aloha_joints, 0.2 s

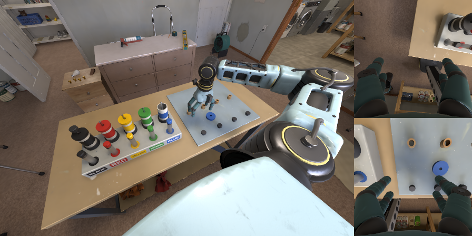R joints 94 89 -98 120 88 -86 131, 378 -379 142, 0 0 -100, -17 -99 0, 86, tips 19 -51 131, 19 51 131, -19 51 131, -19 -51 131. L joints -16 130 20 98 -52 85 -71, 442 361 323, 0 0 -100, 0 -100 0, 112, tips 19 66 131, 19 -66 131, -19 -66 131, -19 66 131. Torso joints 718. Base. Head -35 52. Camera 114 -44 591, 50 -36 -79, -58 -81 0
[-0.274, 2.268, 0.347, 1.715, -0.908, 1.478, -1.238, 1.00, 0.019, 0.066, 0.131, 0.019, -0.066, 0.131, -0.019, -0.066, 0.131, -0.019, 0.066, 0.131, 1.635, 1.555, -1.711, 2.093, 1.534, -1.507, 2.281, 0.77, 0.019, -0.051, 0.131, 0.019, 0.051, 0.131, -0.019, 0.051, 0.131, -0.019, -0.051, 0.131, 0.718, 0.000, 0.000, 0.000, -0.619, 0.906]

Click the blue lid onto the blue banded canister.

[-0.275, 2.269, 0.347, 1.714, -0.908, 1.477, -1.238, 1.00, 0.019, 0.066, 0.131, 0.019, -0.066, 0.131, -0.019, -0.066, 0.131, -0.019, 0.066, 0.131, 1.558, 1.640, -1.755, 1.989, 1.484, -1.397, 2.101, 0.77, 0.019, -0.051, 0.131, 0.019, 0.051, 0.131, -0.019, 0.052, 0.131, -0.019, -0.052, 0.131, 0.718, 0.000, 0.000, 0.000, -0.619, 0.906]
